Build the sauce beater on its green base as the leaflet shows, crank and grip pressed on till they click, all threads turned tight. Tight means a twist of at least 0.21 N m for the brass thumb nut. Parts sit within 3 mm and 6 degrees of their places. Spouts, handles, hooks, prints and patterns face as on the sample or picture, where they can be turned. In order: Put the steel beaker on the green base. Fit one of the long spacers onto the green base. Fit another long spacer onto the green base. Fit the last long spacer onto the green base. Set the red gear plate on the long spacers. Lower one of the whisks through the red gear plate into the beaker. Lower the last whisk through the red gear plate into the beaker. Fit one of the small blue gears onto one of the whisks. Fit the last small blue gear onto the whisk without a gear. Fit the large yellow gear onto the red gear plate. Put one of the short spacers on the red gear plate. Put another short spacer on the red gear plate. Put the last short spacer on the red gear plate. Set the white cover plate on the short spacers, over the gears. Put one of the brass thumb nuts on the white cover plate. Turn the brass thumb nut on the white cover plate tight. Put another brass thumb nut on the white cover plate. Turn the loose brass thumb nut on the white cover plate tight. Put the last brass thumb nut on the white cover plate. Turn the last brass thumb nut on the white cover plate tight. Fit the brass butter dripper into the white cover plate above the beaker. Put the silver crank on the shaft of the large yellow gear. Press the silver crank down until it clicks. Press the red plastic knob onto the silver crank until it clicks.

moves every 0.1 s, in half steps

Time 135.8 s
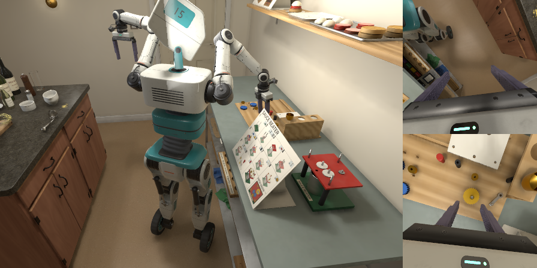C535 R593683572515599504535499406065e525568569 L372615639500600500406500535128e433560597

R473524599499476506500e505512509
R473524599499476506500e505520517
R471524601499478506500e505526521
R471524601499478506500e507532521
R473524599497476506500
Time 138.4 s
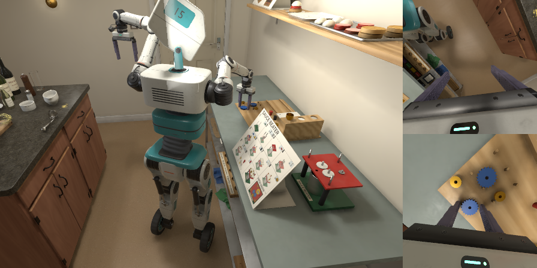C535 R575705637500600500578500437050e530606585 L372615639500600500406500535128e433560597

R500500500500500500460
R498500500500500500490
R500500500500500500490
R500500500500500500490
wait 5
R500484498
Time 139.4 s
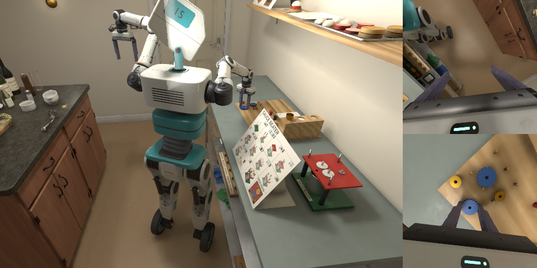C535 R575705637500600500578500437047e530606585 L372615639500600500406500535128e433560597

R501468494
R507460471
R514462443
R519466420e489434484
R522472404e495432479
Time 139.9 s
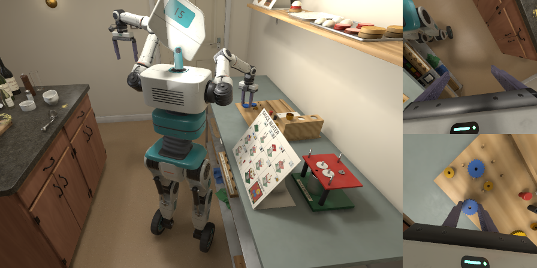C535 R577696626500600500578500437047e526593583 L372615639500600500406500535128e433560597

R525476399e500438476
R525476399
R523476398
R525476399e504458478
R525474399e510462477
